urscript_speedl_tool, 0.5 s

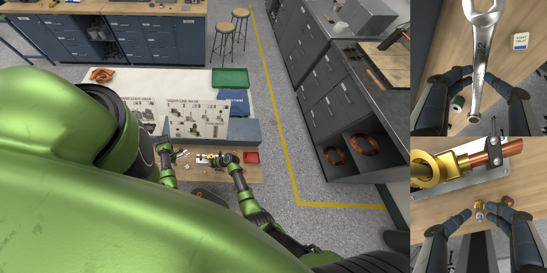R 79 984 245, 0 100 0, 98 0 -20, 25, tips 0 -21 145, 12 21 146, -12 21 147. L -226 944 296, -8 99 14, 42 16 -89, 17, tips 0 17 145, 12 -17 146, -12 -16 146. Base. Head 29 63. Camera 1818, 0 89 45, 100 0 0

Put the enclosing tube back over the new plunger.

speedl(in_tool([0.000, 0.000, 0.000, 0.00, 0.00, 0.00]), a=5) # right
rq_move(242) # right
set_thumb([0.000, 0.018, -0.004]) # right
set_index([0.000, -0.014, -0.002]) # right
set_middle([0.000, -0.012, -0.002]) # right
speedl(in_tool([0.000, 0.000, 0.000, 0.00, 0.00, 0.00]), a=5) # left
rq_move(251) # left
set_thumb([0.000, 0.000, 0.000]) # left
set_index([0.000, 0.000, 0.000]) # left
set_middle([0.000, 0.000, 0.000]) # left
set_base([0.000, 0.000, 0.000])
set_head([0.00, 0.00])
